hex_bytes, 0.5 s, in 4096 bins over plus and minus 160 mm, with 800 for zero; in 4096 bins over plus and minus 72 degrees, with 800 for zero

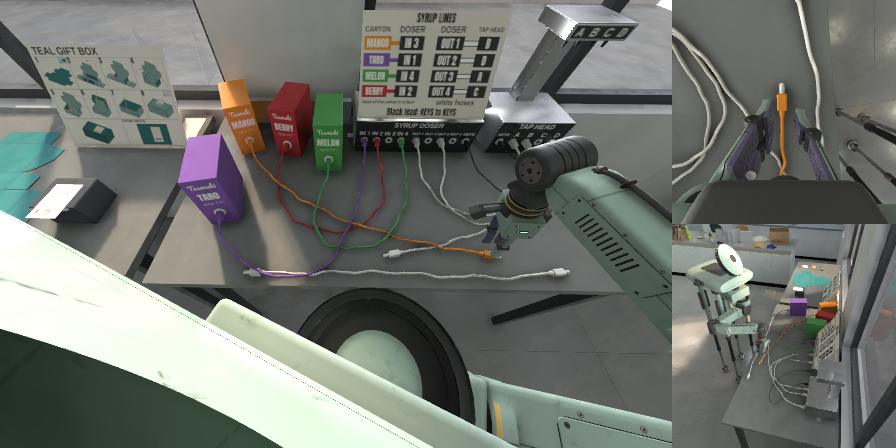R 382 476 252, 21 98 -5, -20 0 -98, 25. Base. Head 24 57. Camera 541, 0 84 55, 100 0 0

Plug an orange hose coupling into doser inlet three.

7C07D19428038007F2CA6800800800800800
